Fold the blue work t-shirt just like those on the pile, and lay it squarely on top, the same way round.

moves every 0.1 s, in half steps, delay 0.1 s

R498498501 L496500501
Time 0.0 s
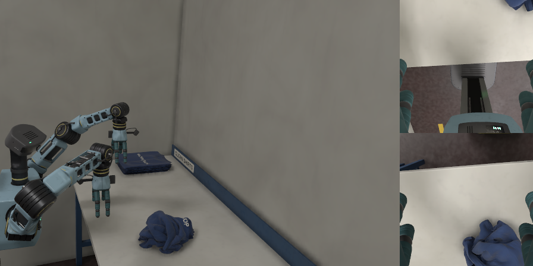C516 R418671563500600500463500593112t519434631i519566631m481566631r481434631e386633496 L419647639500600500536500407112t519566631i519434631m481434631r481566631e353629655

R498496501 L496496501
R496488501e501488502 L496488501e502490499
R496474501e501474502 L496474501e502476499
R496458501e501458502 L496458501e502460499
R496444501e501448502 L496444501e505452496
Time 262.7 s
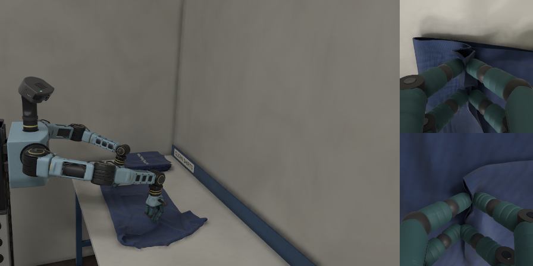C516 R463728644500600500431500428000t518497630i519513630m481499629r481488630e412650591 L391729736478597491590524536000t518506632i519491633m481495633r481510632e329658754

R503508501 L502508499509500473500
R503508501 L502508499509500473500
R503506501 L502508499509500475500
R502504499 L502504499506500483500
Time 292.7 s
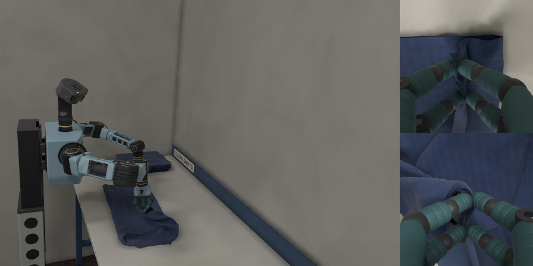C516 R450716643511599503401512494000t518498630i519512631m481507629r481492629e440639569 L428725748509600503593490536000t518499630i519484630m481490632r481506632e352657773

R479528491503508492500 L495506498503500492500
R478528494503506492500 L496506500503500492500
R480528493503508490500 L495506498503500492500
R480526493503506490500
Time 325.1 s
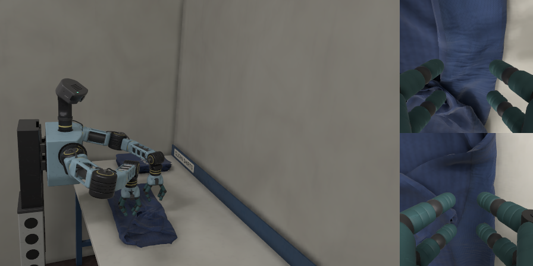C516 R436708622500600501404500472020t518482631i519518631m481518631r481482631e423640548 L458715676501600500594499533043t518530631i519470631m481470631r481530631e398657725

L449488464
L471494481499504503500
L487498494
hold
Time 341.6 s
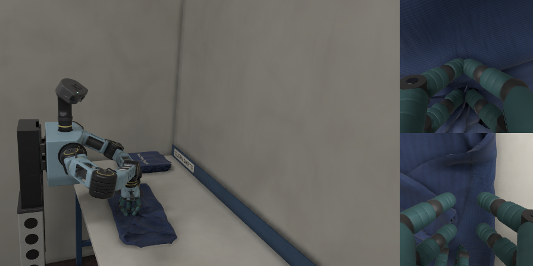C516 R436708622500600501404500472020t518482631i519518631m481518631r481482631e423640548 L434730660500600500497500600000t519503631i519493633m481491633r481505633e393672724

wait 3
Lt500482489i500528482r500471481
Lt500489493i500520488m500521488r500480487
Lt500504498i500503495m500505495r500498495
Lt500514499i500491498m500493498r500511498
Lt500514500i500489500m500490499r500513499
Lm500489500r500513500
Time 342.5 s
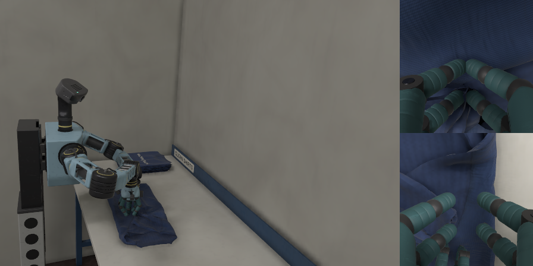C516 R436708622500600501404500472020t518482631i519518631m481518631r481482631e423640548 L434730660500600500497500600000t519508630i519492630m481491631r481508631e393672724

Lm500494501r500506501
Lm500498500
Lr500499500
Lm500501500
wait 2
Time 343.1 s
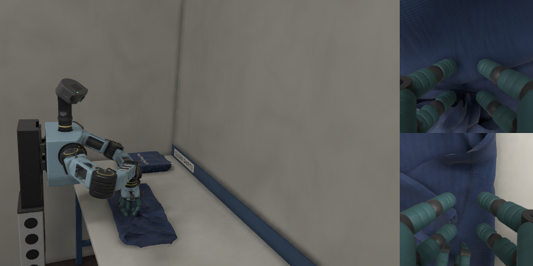C516 R436708622500600501404500472020t518482631i519518631m481518631r481482631e423640548 L434730660500600500497500600020t519518631i519482631m481482631r481518631e393672724

Rt500492500i500508500m500508500r500492500 L494498507
L493496514
R499500503497490499500 L491484516
R501504504497482499500 L493470514
R502506506497474499500 L494460511
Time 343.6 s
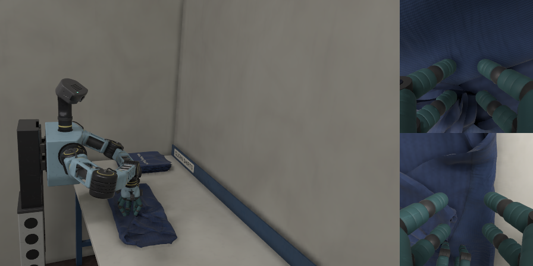C516 R437708622500600500405500469035t518474631i519525631m481525631r481474631e424640548 L433729661501600500497500600020t519518631i519482631m481482631r481518631e392672726

R505506507499470498500 L494456511
R506510510500464500500 L489460526500494500500
R510514515500460500500 L485468543500488500500
R514520518500456500500e524492527 L482474557500482500500
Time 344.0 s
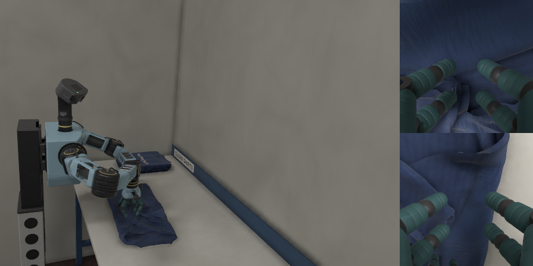C516 R438710623500600500412500453036t518474631i519526631m481526631r481474631e425640549 L432723664501600500496500600020t519518631i519482631m481482631r481518631e392669729

R515522522500454500500 L479476562501480502500
R514522520499454498500 L479478562501480502500
R514522520500454500500 L479476562501480502500
R514522520500454500500 L477478563501478502500
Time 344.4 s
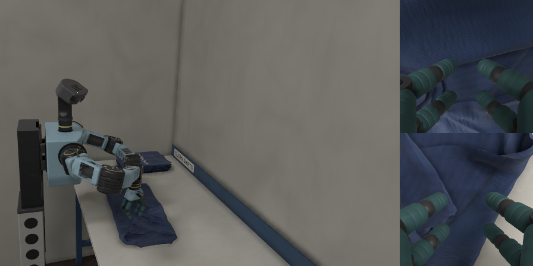C516 R440713626500600499426500433036t518474631i519526631m481526631r481474631e429639553 L429719674501600500485500599020t519518631i519482631m481482631r481518631e389669737

R514522520500454500500 L477478563500478500500
R517520521499454498500 L478478565500478500500
R515520522499454498500 L478478565500480500500
R515522522502456499500 L480478564501480502500
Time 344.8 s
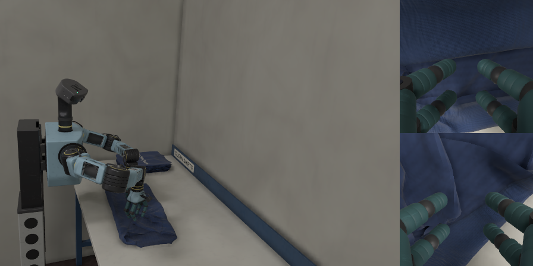C516 R443717630500600499446499416036t518474631i519526631m481526631r481474631e433639557 L426715684501600500473500596020t519518631i519482631m481482631r481518631e384668746

R514522520502458499500 L480478559501480502500
R510526513502470499500 L485484543
R504528509500482500500
R500530504
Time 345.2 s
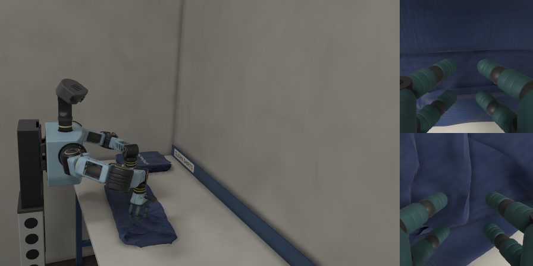C516 R446721633500600500465500406036t518474631i519526631m481526631r481474631e436640561 L424712692500600500464500593020t519518631i519482631m481482631r481518631e379667753

R499532503
R499532503
R497532503e509506512
R497532503e510506513
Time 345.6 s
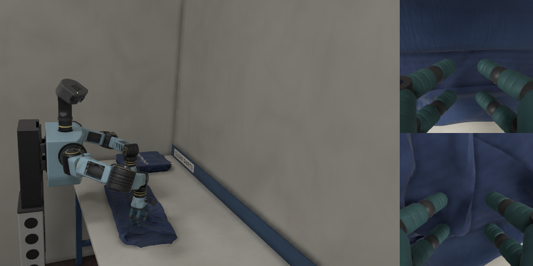C516 R446727633500600499467499406036t518474631i519526631m481526631r481474631e437642563 L423712693500600500464500593020t519518631i519482631m481482631r481518631e378667754

R496530501e507506512
R498522501
hold
hold
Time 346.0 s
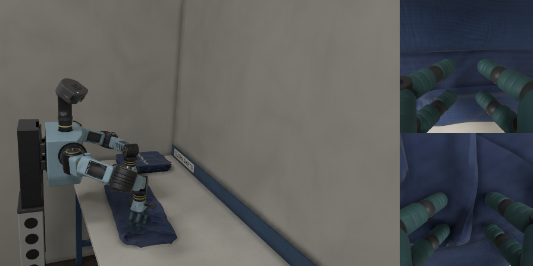C516 R446731633500600499466499406036t518474631i519526631m481526631r481474631e438643565 L423712693500600500464500593020t519518631i519482631m481482631r481518631e378667754

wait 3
Rt500505500i500495500m500495500r500504500
hold
Rt500505500i500495500m500495500r500504500
Rt500505500i500495500m500495500r500504500
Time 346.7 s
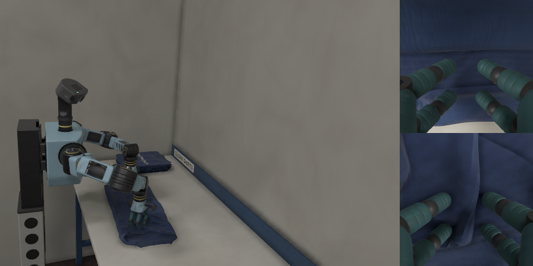C516 R446731633500600499466499406028t518478631i519522631m481522631r481477631e438643565 L423712693500600500464500593020t519518631i519482631m481482631r481518631e378667754

Rt500505500i500495500m500495500r500504500
Rt500505500i500495500m500495500r500504500
Rt500505500i500495500m500495500r500504500
Rt500505500i500495500m500495500r500504500
